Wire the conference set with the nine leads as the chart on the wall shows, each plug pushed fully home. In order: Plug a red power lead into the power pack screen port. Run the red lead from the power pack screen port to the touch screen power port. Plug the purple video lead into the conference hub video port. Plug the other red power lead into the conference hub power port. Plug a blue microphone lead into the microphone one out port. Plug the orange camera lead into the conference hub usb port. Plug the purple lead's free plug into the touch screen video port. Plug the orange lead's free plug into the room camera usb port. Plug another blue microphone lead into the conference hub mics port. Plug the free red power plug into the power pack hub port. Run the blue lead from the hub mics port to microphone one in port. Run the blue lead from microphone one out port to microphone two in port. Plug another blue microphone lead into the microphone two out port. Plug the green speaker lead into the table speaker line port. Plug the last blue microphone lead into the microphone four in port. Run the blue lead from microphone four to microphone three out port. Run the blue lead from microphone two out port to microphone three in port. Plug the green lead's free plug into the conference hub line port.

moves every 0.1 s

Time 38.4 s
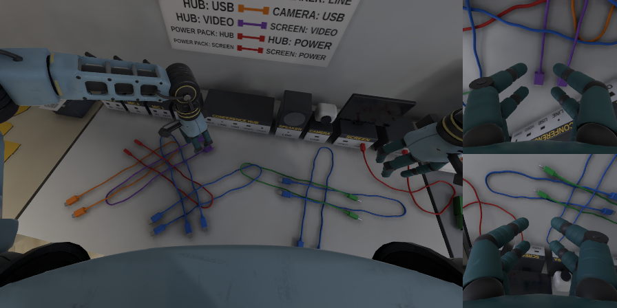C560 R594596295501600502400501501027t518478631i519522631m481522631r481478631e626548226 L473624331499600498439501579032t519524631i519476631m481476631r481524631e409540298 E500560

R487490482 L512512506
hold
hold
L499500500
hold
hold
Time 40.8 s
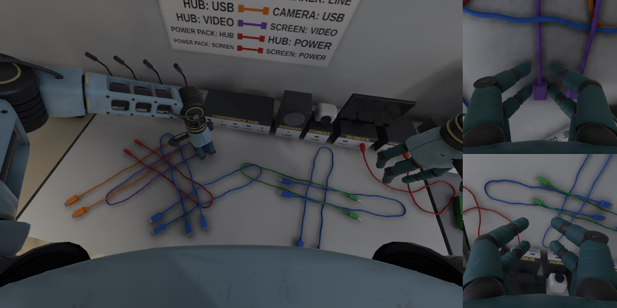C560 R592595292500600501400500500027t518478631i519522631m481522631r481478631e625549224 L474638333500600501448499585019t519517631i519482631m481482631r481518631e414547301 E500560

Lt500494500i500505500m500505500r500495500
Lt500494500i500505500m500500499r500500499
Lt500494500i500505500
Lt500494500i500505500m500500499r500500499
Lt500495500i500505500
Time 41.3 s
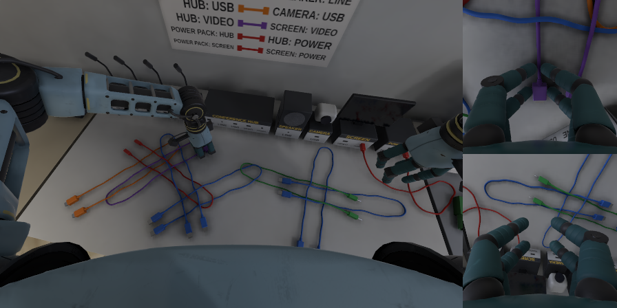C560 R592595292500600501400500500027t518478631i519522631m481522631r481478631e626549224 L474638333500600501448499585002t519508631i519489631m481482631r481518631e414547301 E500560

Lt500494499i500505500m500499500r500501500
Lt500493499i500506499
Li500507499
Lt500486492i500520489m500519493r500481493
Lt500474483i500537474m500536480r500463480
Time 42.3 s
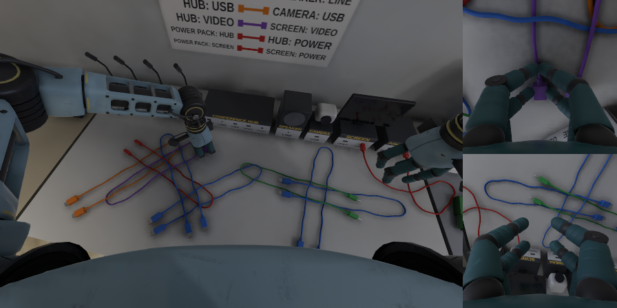C560 R592595292500600501400500500027t518478631i519522631m481522631r481478631e626549224 L474638333500600501448499585000t519505631i519492631m481485630r481515630e414547301 E500560

L499485499
L499480499
L499477499
L499479499
L499483499
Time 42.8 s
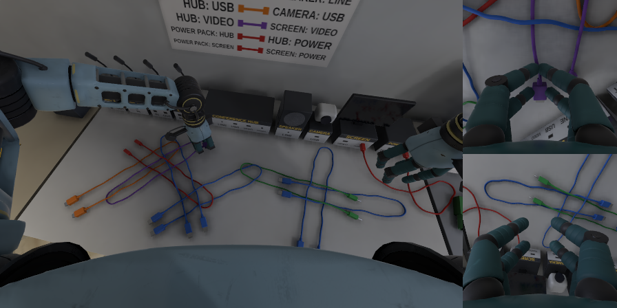C560 R592595292500600501400500500027t518478631i519522631m481522631r481478631e626549224 L474630333500600501448499585000t518504631i519492631m481485630r481515630e413543300 E500560

L499490499
hold
hold
hold
L503486500499493500500
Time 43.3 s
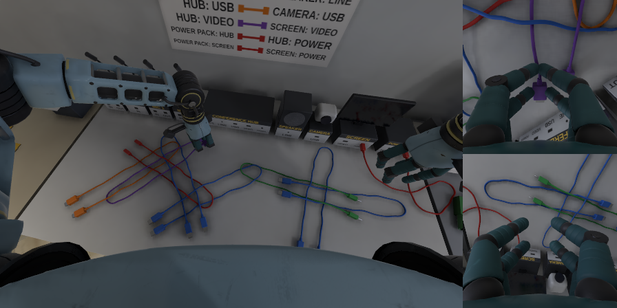C560 R592595292500600501400500500027t518478631i519522631m481522631r481478631e626549224 L474628333500600501447499585000t518504631i519492631m481485630r481515630e412542300 E500560

L509474501499485499500
L529469503499476499500
L550476503499469500500
L565491497499465500500e555496516
R501500500 L570507492500463500500
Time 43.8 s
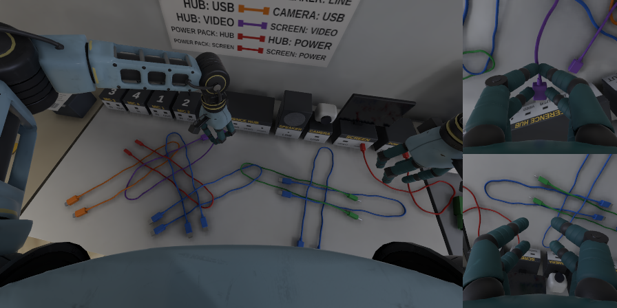C560 R592595292500600501400500500027t518478631i519522631m481522631r481478631e626549224 L492619333500600499418500558000t518504631i519492631m481485630r481515630e423539303 E500560

L565523502501463500500
L556533516501465499500
L540533525501474499500
L526527524501485499500
R498499499 L513516516
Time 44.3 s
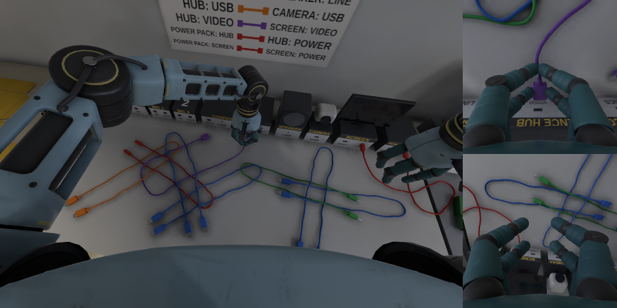C560 R592595292500600501400500500027t518478631i519522631m481522631r481478631e625549224 L511631340499600498402500521000t518504631i519492631m481485630r481515630e448549305 E500560

L505508508502498499500
hold
hold
hold
hold
L499499499
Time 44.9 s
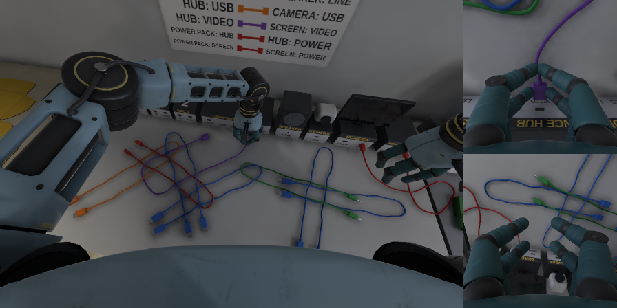C560 R592595292500600501400500500027t518478631i519522631m481522631r481478631e625549224 L512632342500600500402500520000t518504631i519492631m481485630r481515630e450551305 E500560

hold
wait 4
L499500501502501499500
L499500503503502499500
L499499504504502499500
L500499505503502499500
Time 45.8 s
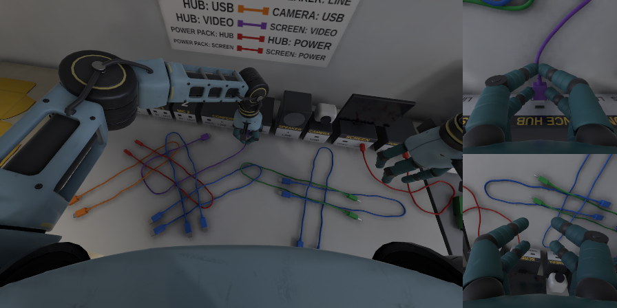C560 R592595292500600501400500500027t518478631i519522631m481522631r481478631e625549224 L512632343501600503402500522000t518504631i519492631m481485630r481515630e450550305 E500560

L500499505
L500499506
L501499505t500468475
L501499505
L501500505
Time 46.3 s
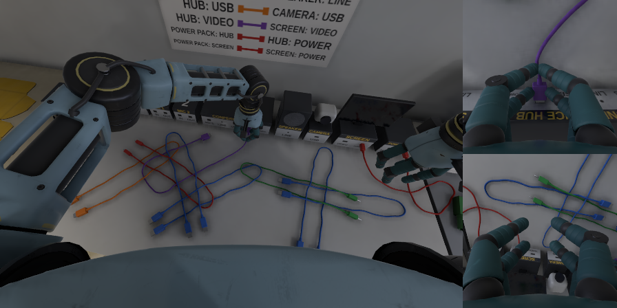C560 R592595292500600501400500500027t518478631i519522631m481522631r481478631e625549224 L513632346501600504403500523000t518504631i519492631m481485630r481515630e451551305 E500560

L500500506
L500500507
L501500508
L501500509
L501500510
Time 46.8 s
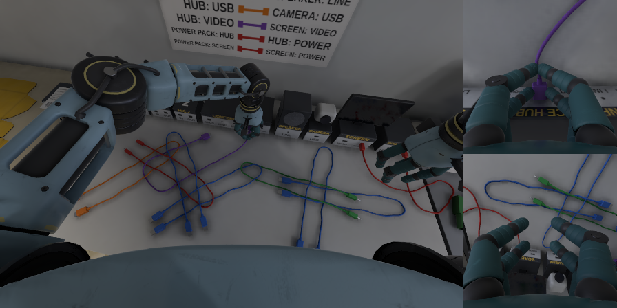C560 R592595293500600501400500500027t518478631i519522631m481522631r481478631e626549225 L514632348501600504403501523000t518504631i519492631m481485630r481515630e453552306 E500560

hold
hold
L500501506
hold
hold
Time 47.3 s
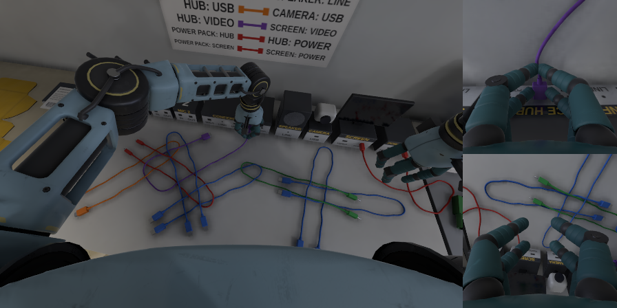C560 R592595293500600501400500500027t518478631i519522631m481522631r481478631e626549225 L514632349501600504403500523000t518504631i519492631m481485630r481515630e454553306 E500560

hold
hold
hold
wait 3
Lt500470477i500543462m500542469r500457468
L499501505t500483487i500530478m500530482r500469481
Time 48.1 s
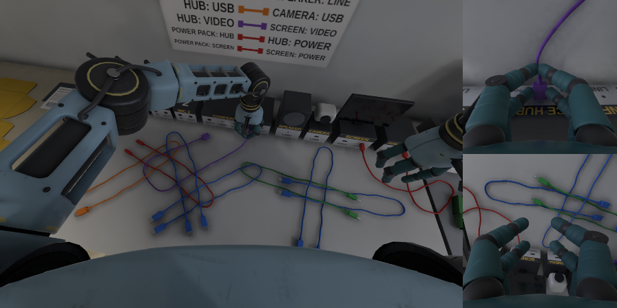C560 R592595293500600501400500500027t518478631i519522631m481522631r481478631e626549225 L514632349501600504403500523000t518504631i519492631m481485630r481515630e454553306 E500560

Lt500506498i500502496m500507497r500493497
R498501502t500501500i500499500m500499500r500501500 Lt500519501i500485500m500492501r500508501
R492501504499498500500t500505499i500493498m500493498r500507498 Lt500520501i500482501m500490501r500509501
R483502507499495500500t500501500i500499500m500499500r500501500 L499500501i500482501m500490501r500509501
R471504508499491500500t500506499i500492498m500492498r500508498 L499490496498500501500t500505500i500492500m500495500
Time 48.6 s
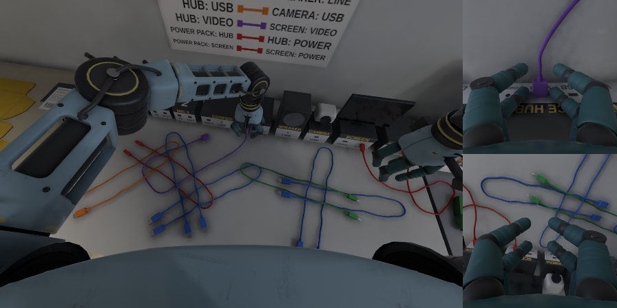C560 R588595293500600500400500497021t518481631i519519630m481518630r481481630e626549226 L514632349501600504403500523033t518525631i519476631m481476631r481523631e453553304 E500560

R461506510500488500500t500499501i500501501m500501501r500499501 L497478493497500502500i500501500m500501500r500501500
R451507513500485500500m500502501 L496464486497500501500t500492498i500513497m500512497r500489497
R445509514500484501500t500497500 L493455477t500483494i500527490m500526490r500473490
R442509513501483501500 L482451467499499500500t500499501i500500501m500500501r500500501
R440509512501483501500 L467454460499498500500i500491503r500508503
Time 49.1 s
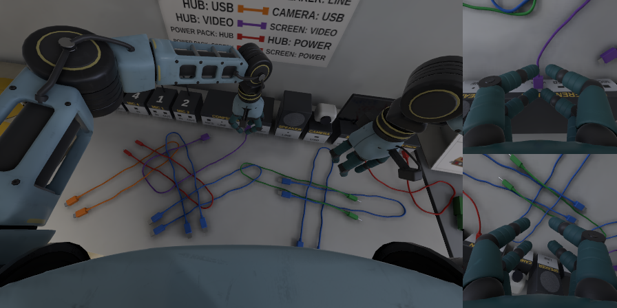C560 R567599299500600500403500475022t518480631i519519631m481519631r481481631e626548248 L510616341500600502402500522012t518517629i519488628m481487628r481512628e446543305 E500560

R440509511501482501500e481501566 L451463459499496500500t500507503
R440509512500482500500e475500566 L440474461499496500500
R440510513500482500500 L433483464498495501500
R440510513501483501500 L430487466498495501500
R440510513501483501500 L428489467498495501500
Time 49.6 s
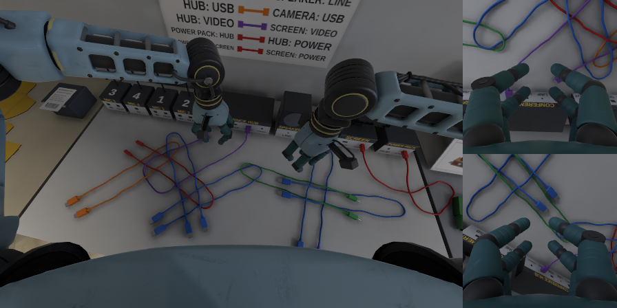C560 R542604305501600499413500450023t518480631i519519631m481519631r481481631e615549276 L485607325501600502401500516026t518521631i519479631m481479631r481521631e418531300 E500560

R441510513501482501500 L428489467499496501500
R441509513501482501500e450503546 L428490467498496501500
R441509514501482501500 L429490468498496501500e437503448
R441509514501482501500 L429490468498495501500
R442510514501482501500 L429490468499495501500
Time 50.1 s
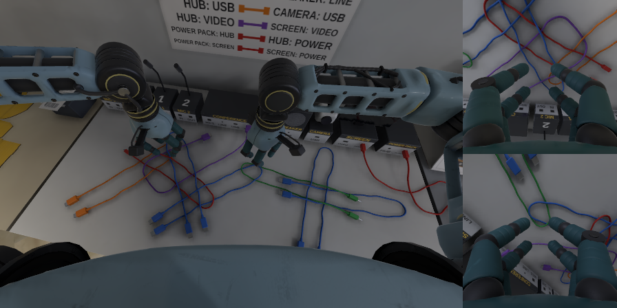C560 R517608311501600499429500429023t518480631i519519631m481519631r481481631e594551296 L454601312501600502400501509027t518521631i519479631m481479631r481521631e390530279 E500560

R442510514501482501500 L429490467499495501500
R442510514501483501500 L430490467499496501500
R442509515501483501500 L430490467499496501500
R443510514501483501500 L431490469499496502500
R448509513501484501500 L436491471499495502500
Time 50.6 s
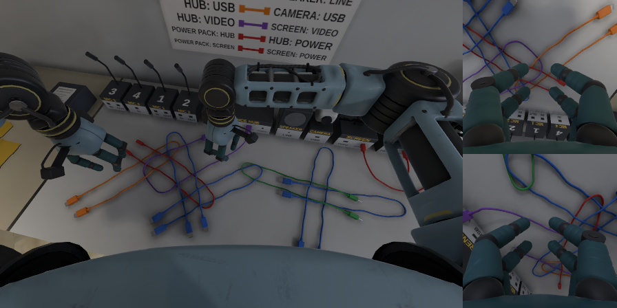C560 R492612318501600499450500413023t518480631i519519631m481519631r481481631e570554305 L424597300501600502400501503027t518521631i519478631m481479631r481521631e373547245 E500560

R454508512501487501500e452501503 L444492473498496502500
R464506510501492501500 L456494478
R474504508 L468495484
R486502505 L481497490
hold
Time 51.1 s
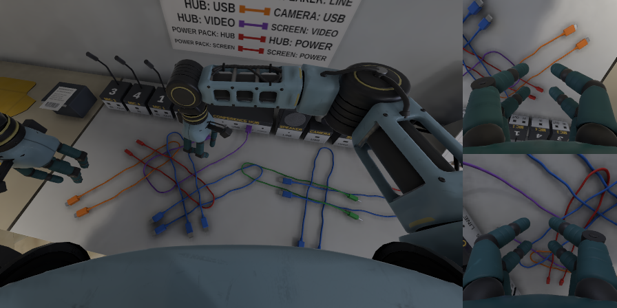C560 R479615322501600499458500409023t518480631i519519631m481519631r481481631e554555305 L408595293501600501400501500027t518521631i519478631m481479631r481521631e374560227 E500560

hold
hold
hold
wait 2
L502499499
R503500499 L503499499
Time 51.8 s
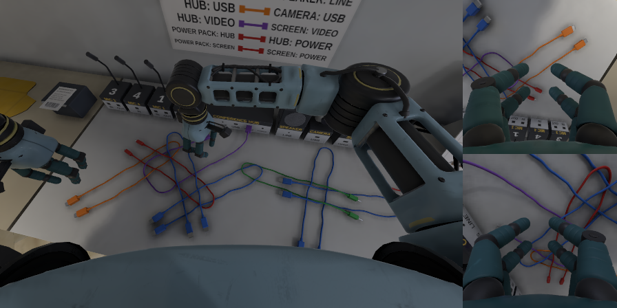C560 R479615322500600500458500409023t518480631i519519631m481519631r481481631e554555305 L408595292500600500400500500027t518521631i519478631m481479631r481521631e374560226 E500560

hold
hold
R501499499
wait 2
B501503500
B502511500
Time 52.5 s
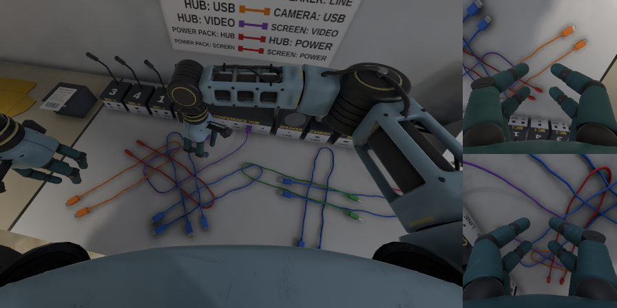C560 R479615322500600500458500409023t518480631i519519631m481519631r481481631e554555305 L408595292500600500400500500027t518521631i519478631m481479631r481521631e374560227 E500560

B504522500
B507534500
B509544500
B510551500
B511555499
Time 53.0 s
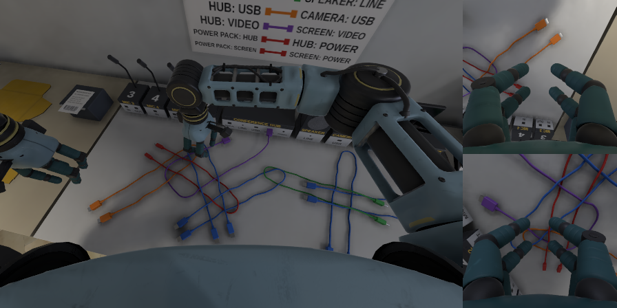C560 R479615322500600500458500409023t518480631i519519631m481519631r481481631e557555305 L408595292500600500400500500027t518521631i519478631m481479631r481521631e377559226 E500560

B511556499
B511555500
L502499499 B510550500
B508543500
B506533500
